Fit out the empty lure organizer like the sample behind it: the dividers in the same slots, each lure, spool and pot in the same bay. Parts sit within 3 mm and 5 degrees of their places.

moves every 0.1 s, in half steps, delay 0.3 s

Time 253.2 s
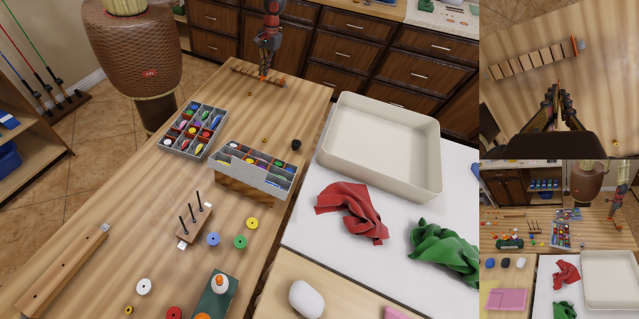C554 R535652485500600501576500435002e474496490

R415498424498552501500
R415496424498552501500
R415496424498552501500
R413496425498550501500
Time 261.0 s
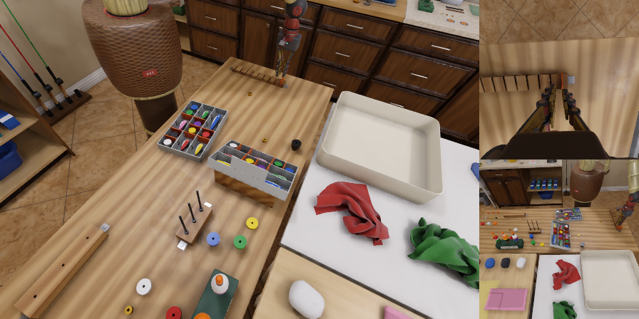C554 R559659497499600499590500457013e487512499

hold
hold
R497506502
R497514502
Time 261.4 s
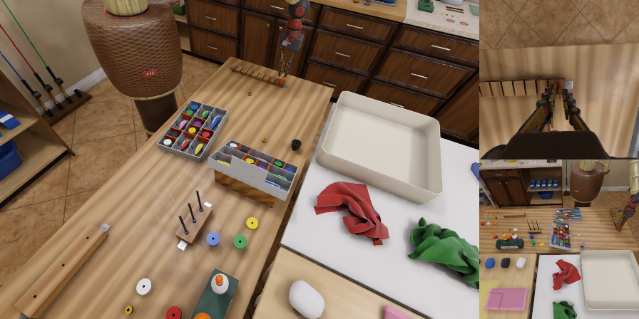C554 R561660498500600500590500457013e488514500

R496520501
R498518501
R497514500
R496508501
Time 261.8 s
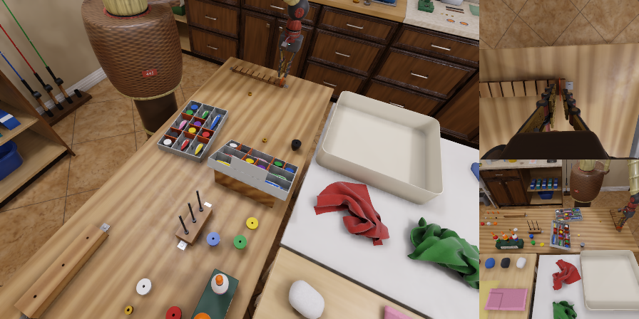C554 R561661498500600500590500457013e488515500

R496502501
hold
hold
R498496501500500500487
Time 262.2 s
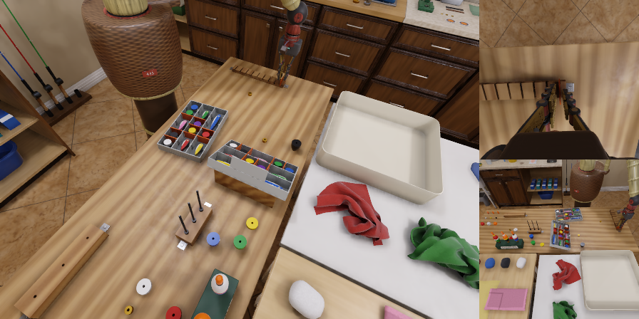C554 R561665498500600500590500457013e489518500

hold
R498498501
hold
hold
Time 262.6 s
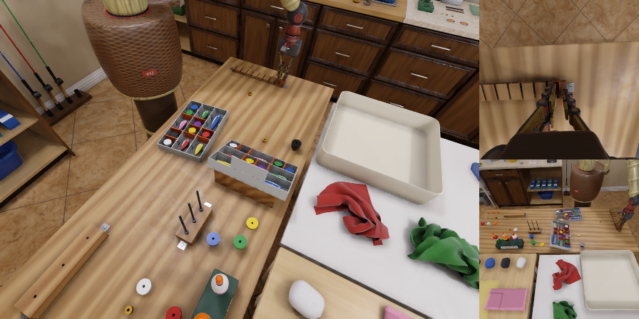C554 R561665498500600500590500457013e489518500

hold
hold
hold
hold
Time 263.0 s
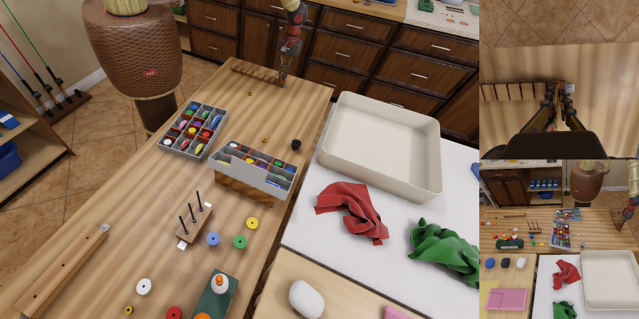C554 R561666498500600500590500457002e489519500

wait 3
R496478501
R494462499
R486446495500504500500
R473444488500508500500
